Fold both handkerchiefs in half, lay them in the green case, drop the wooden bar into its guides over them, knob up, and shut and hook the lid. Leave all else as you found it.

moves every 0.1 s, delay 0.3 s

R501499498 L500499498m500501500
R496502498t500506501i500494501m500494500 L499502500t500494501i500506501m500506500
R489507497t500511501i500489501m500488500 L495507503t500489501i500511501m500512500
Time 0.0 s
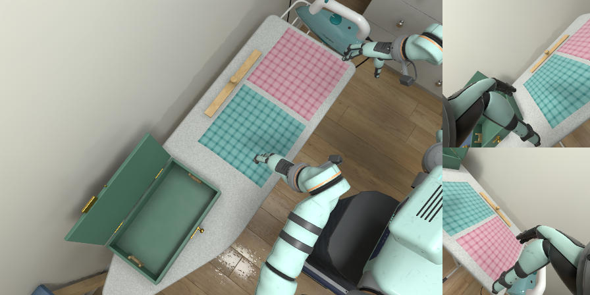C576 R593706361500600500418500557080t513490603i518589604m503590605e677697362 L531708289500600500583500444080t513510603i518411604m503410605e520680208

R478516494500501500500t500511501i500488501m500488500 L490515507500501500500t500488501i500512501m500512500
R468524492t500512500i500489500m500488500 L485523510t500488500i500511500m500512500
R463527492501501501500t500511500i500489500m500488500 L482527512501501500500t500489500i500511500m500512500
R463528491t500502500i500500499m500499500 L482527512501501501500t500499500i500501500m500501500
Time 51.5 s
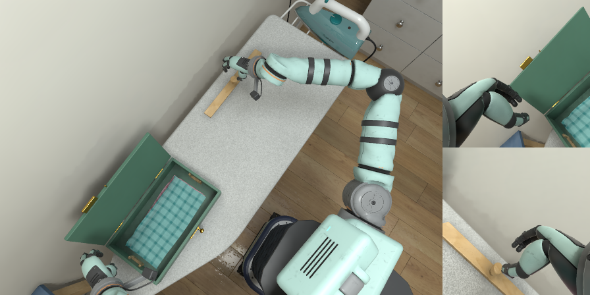C576 R505740374483598512422479558036t512515605i518563605m503564605e604698342 L429695233489599508581514444024t513479605i518443606m504442605e458698156

R501507499
Re496498500
hold
hold
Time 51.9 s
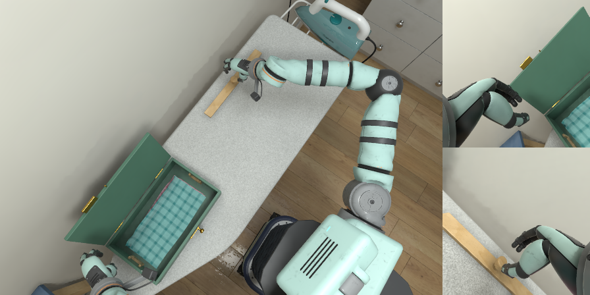C576 R506745375483598512422479558036t512515605i518563605m503564605e605700342 L429695233489599508581514444024t513479605i518443606m504442605e458698156

hold
hold
R500499498 L500499499
L500499498
hold
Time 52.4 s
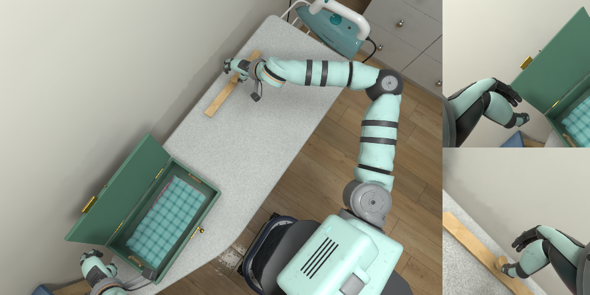C576 R506746375483598512422479558036t512515605i518563605m503564605e605699342 L429695233489599508581514444024t513479605i518443606m504442605e458698155

hold
hold
R500504499
R500511499
R501513499
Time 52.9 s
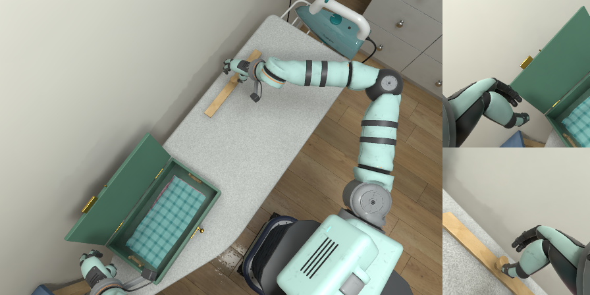C576 R505746375483598512422479558036t512515605i518563605m503564605e604699342 L429695233489599508581514444024t513479605i518443606m504442605e458698155

R501512499
R501507499
hold
hold
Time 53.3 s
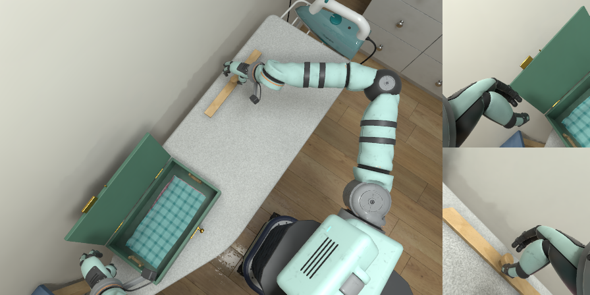C576 R505751375483598512422479558036t512515605i518563605m503564605e604700342 L429695233489599508581514444024t513479605i518443606m504442605e458698155

Rt500504500i500497500m500497500
Rt500506500i500495500m500495500
Ri500495500
Rt500505500i500494500m500495500
Rt500504500i500494500m500495500
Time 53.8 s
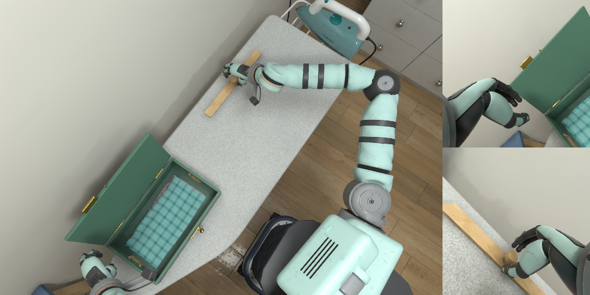C576 R505753375483598512422479559035t512515605i518563605m503563605e604701343 L429695233489599508581514444024t513479605i518443606m504442605e458698155

Rt500504500i500494500m500495500
Rt500505500i500494500m500495500
Rt500499500i500499500m500495500
Rt500503499i500497499m500499500
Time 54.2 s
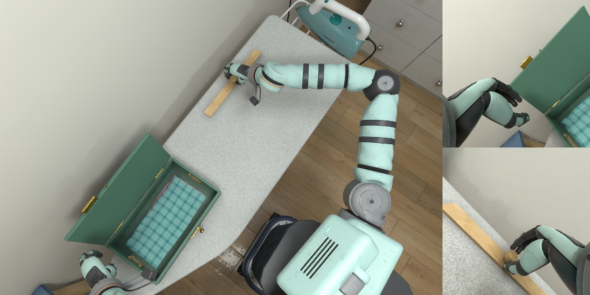C576 R505753375483598512422479558022t513521605i518556606m503557605e604701343 L429695233489599508581514444024t513479605i518443606m504442605e458698155

Rt501507498i500495498m500499499
Rm500500499
Rt500506499i499497499
hold
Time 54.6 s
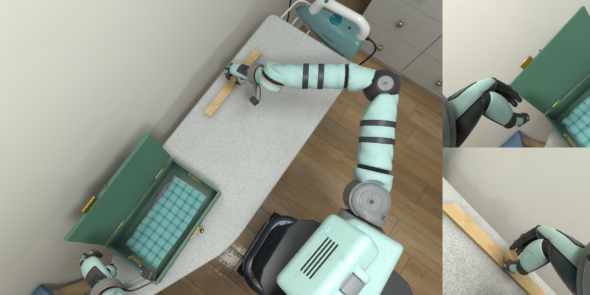C576 R505753375483598512422479558019t512521605i518554606m503553606e604701343 L429695233489599508581514444024t513479605i518443606m504442605e458698155

Ri499496499
hold
R501497500t501505499m500498499
R501491500
R501482500t501506499
R501474499
R501470499
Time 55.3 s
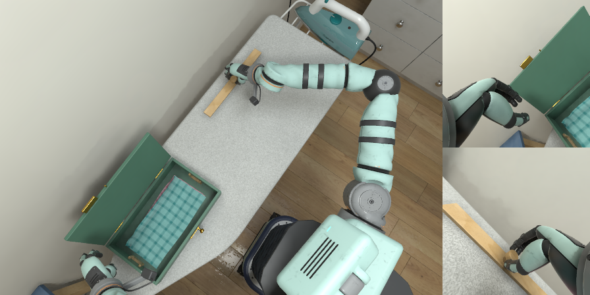C576 R505753375483598512422479558018t512523605i517553605m503554605e604701343 L429695233489599508581514444024t513479605i518443606m504442605e458698155

R500474496
R498482492t500506498
R495487487
R492488481500500499500i500495499
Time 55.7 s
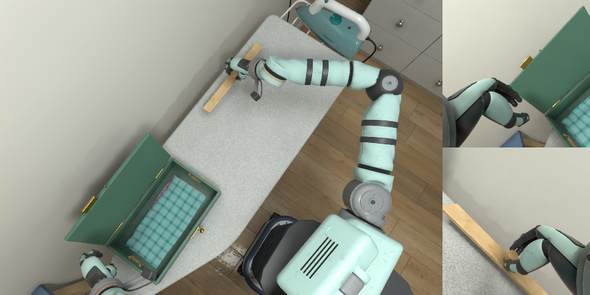C576 R506743375483598512422479559018t513523605i517553605m503554605e605698342 L429695233489599508581514444024t513479605i518443606m504442605e458698155

R488488475
R486489469500499499500t501507499
R484489464
R482491461499499499500e477491498
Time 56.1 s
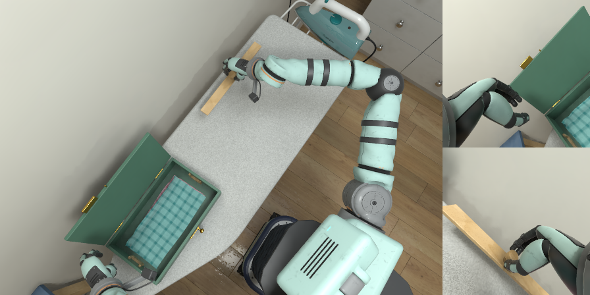C576 R503737370484598512421480559018t512523604i518553605m503554605e603697341 L429695233489599508581514444024t513479605i518443606m504442605e458698155

R481492458499499499500e475490497
R480492455499499499500e471491496
R479493452499499499500e467490494
R478493450499499499500
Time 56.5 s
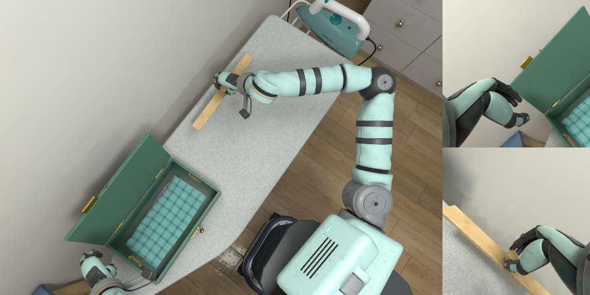C576 R496733355485598511421481558018t513523605i518553606m503554605e596693341 L429695233489599508581514444024t513479605i518443606m504442605e458698155

R478493450498499498500
R478494450
R478494450499499498500
R479495451498499498500
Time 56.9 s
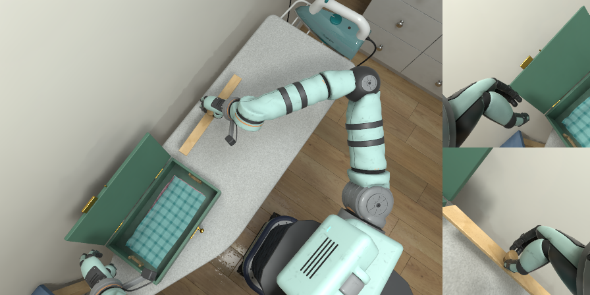C576 R486731334486599510420483557018t513523605i518553606m503554605e583689338 L429695233489599508581514444024t513479605i518443606m504442605e458698155

R480495452498500498500
R481496454498500498500
R482496453496499496500
R483496452495499493500
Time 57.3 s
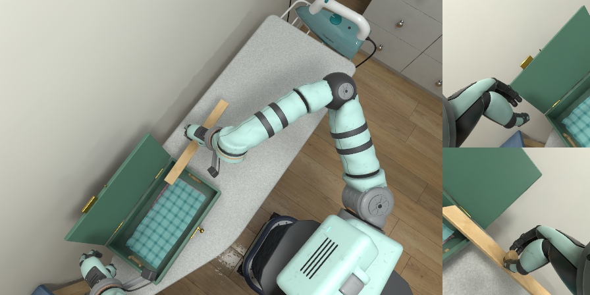C576 R475729312490599507419488557018t513523605i518553606m503554605e566684331 L429695233489599508581514444024t513479605i518443606m504442605e458698155

R482496452494500491500
R482496452493500490500
R482498456494500491500
R482499461496500493500
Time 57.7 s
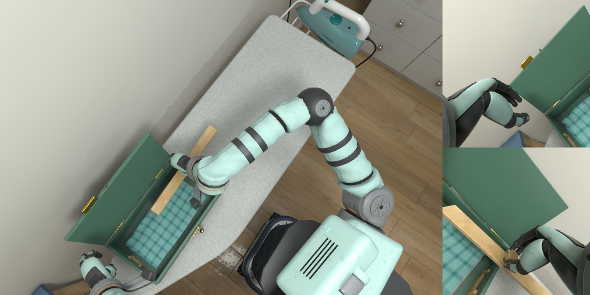C576 R467728291498600502418497557018t513523605i518553606m503554605e550681319 L429695233489599508581514444024t513479605i518443606m504442605e458698155

R483500464498500493500
R484501468500500493500
R488501476501500495500
R493500485501500497500
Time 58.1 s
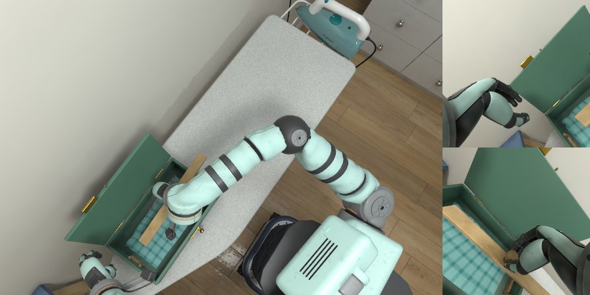C576 R459727273511599494419512557017t513523605i518553606m503554605e536681301 L429695232489599508581514444024t513479605i518443606m504442605e458698155

R497500494
hold
hold
hold
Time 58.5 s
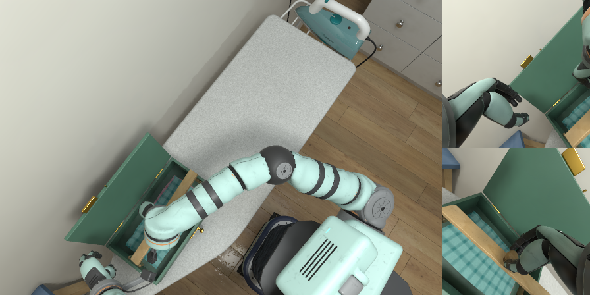C576 R452728260521598494421521557017t513523605i518553606m503554605e528683285 L429695232489599508581514444024t513479605i518443606m504442605e458698155

R502498500
hold
hold
R503498501
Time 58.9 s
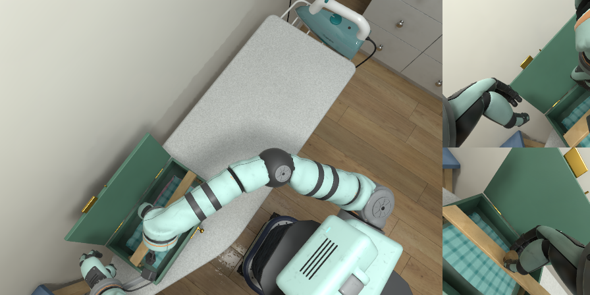C576 R452729260522597494421521557017t513523605i518553606m503554605e528684285 L429695233489599508581514444024t513479605i518443606m504442605e458698155

hold
hold
hold
R502504500501501500500
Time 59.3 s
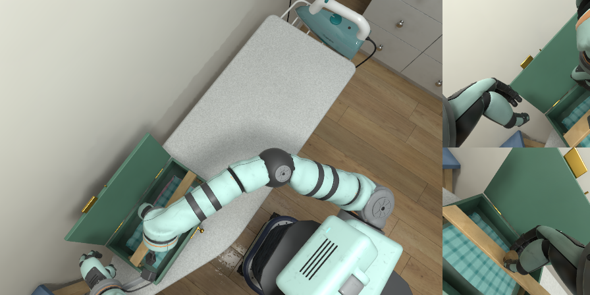C576 R452729260521598494421521557017t513523605i518553606m503554605e528684285 L429695232489599508581514444024t513479605i518443606m504442605e458698155

R503510500
R503515500500502499500
R502517499500502499500t500507498
R500512497
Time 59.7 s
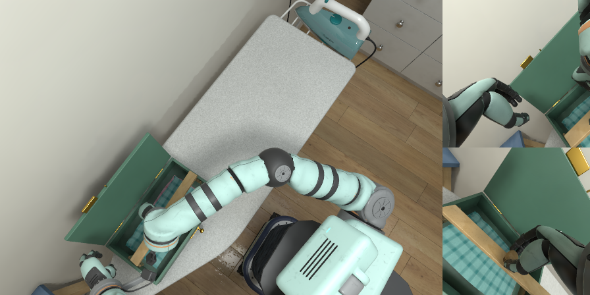C576 R452730259521598495421520558017t513523605i518553606m503554605e528684285 L429695232489599508581514444024t513479605i518443606m504442605e458698155

R500505497500501500500
R501502498499501501500
R501503499498500502500
R502505502496500503500
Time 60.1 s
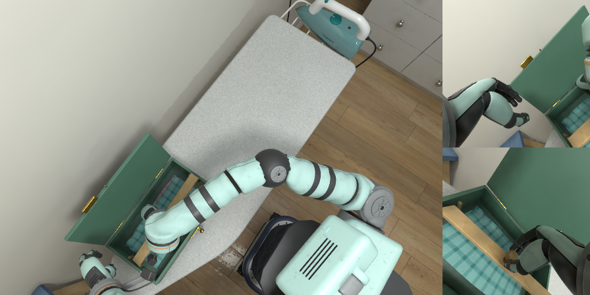C576 R452737259522597495422521559017t512523604i518553606m503554605e526687285 L429695233489599508581514444024t513479605i518443606m504442605e458698155

R502506503494500504500
R501505503496500504500
R500502504
R500500503500500502500
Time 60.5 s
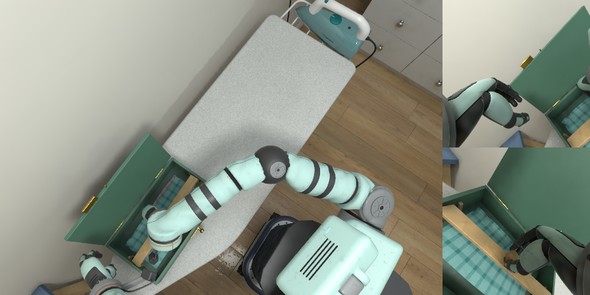C576 R452739258520598491422521559017t512524604i518553606m503554605e526688288 L429695232489599508581514444024t513479605i518443606m504442605e458698155

R500499503502500504500
R501500502504500505500
R503502501505500507500
R504503499506500509500
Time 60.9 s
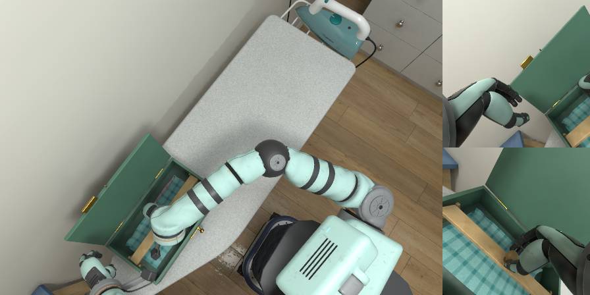C576 R451741260515598489421519559017t512523604i518553606m503554605e527690292 L429695232489599508581514444024t513479605i518443606m504442605e458698155

R505504498507500511500e502500505
R507505497508500513500e500501503
R508506497509500513500
R507504497508500511500
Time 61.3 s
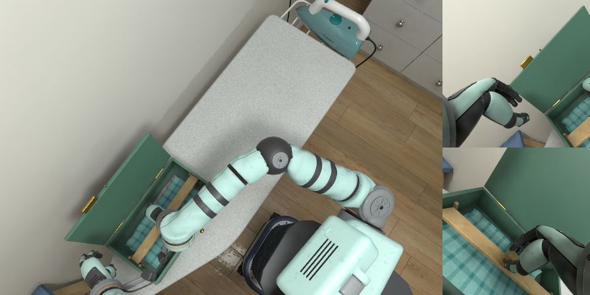C576 R451742260503600497420504560018t512523604i518552606m503554605e528688293 L429695232489599508581514444024t513479605i518443606m504442605e458698155

R506502497506500508500
R505501498503500504500
R503500499
R502500500500500500500
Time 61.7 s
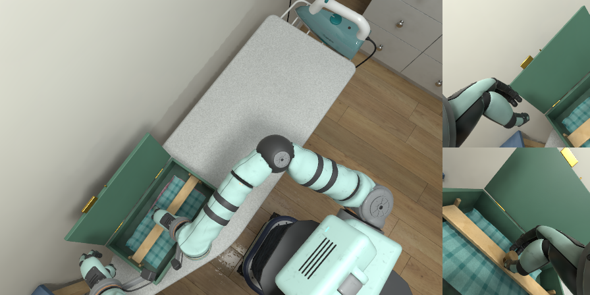C576 R453745259485598509421483559017t512523604i518552606m503554605e529687294 L429695233489599508581514444024t513479605i518443606m504442605e457698156

hold
Rt501504499i500496499m501498500
Rt500501500i500499500m500499500
Rt500499500i500501500m500501500
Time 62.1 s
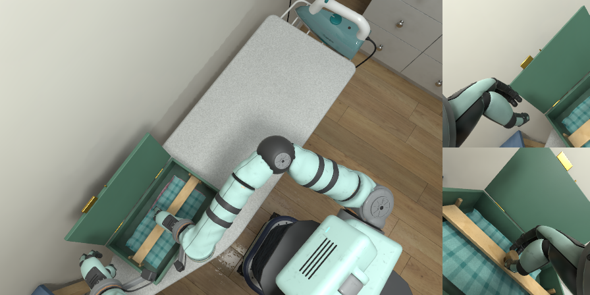C576 R453745258483598511421480558017t512524604i518553606m503555605e529686293 L429695233489599508581514444024t513479605i518443606m504442605e457698156

Rt500498500i500501500
Rt500498500i500502500m500502500
Rt500497500i500502500m500502500
Rt500495500i500507500m500506500
Ri500507499m500504499
Rt501497500m500503500
Ri500502499
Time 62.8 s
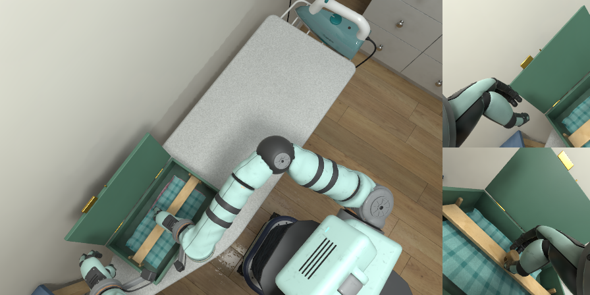C576 R454746258483598511421480558021t512522604i518555606m503557605e529686293 L429695232489599508581514444024t513479605i518443606m504442605e457698155

R501497501 L501497502
R502489501 L498494510
R505480501500499499500 L493489520499500499500
R509474503500498498500 L488484533
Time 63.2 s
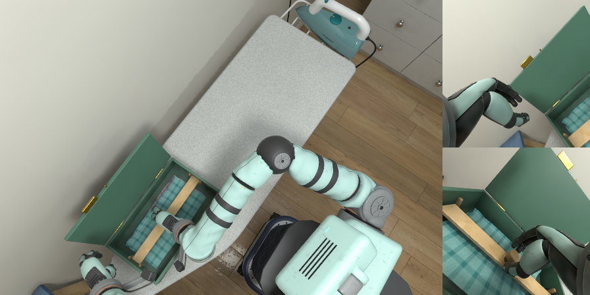C576 R454746258483598511421480558031t512518604i518562605m503561605e529686293 L429695232489599508581514444024t513479605i518443606m504442605e458698155

R513470505500497497500 L484482543499500499500
R517475506500496496500 L484484543
R520482507500494494500 L487487539499500500500
R524487507501491493500 L489490533
